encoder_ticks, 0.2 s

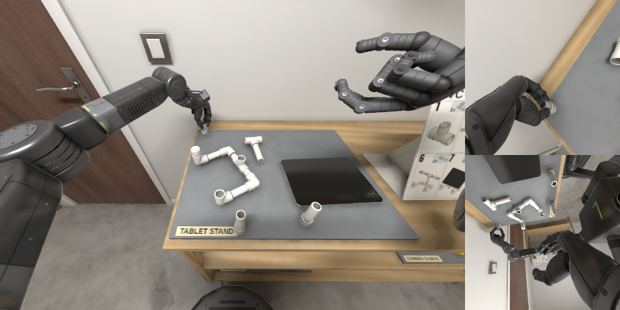R joints 83 48 -10 111 117 -96 -144, 421 -182 340, 60 80 2, -43 35 -83, 40, tips 15 20 124, 24 74 125, 7 75 125, -10 40 66, -21 40 59. L joints 103 25 -86 62 82 -60 13, 707 117 52, 0 0 -100, -90 43 0, 11, tips 15 -33 124, 25 -59 125, 6 -60 125, -9 -40 61, -21 -39 55. Torso joints 177. Base. Head 0 35. Camera 168 -1 411, 71 0 -71, 0 -100 0
2994,2594,1940,3311,3385,959,413,40,15,20,124,24,74,125,7,75,125,-10,40,66,-21,40,59,3218,2329,1075,2749,2978,1366,2197,11,15,-33,124,25,-59,125,6,-60,125,-9,-40,61,-21,-39,55,177,0,0,2048,2048,2445

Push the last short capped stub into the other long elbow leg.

2993,2594,1940,3312,3385,959,413,40,15,19,124,24,74,125,7,75,125,-10,40,66,-21,40,59,3228,2327,1082,2744,2984,1353,2192,0,18,-55,116,22,-46,120,6,-48,120,-10,-40,59,-20,-39,54,177,0,0,2048,2047,2447
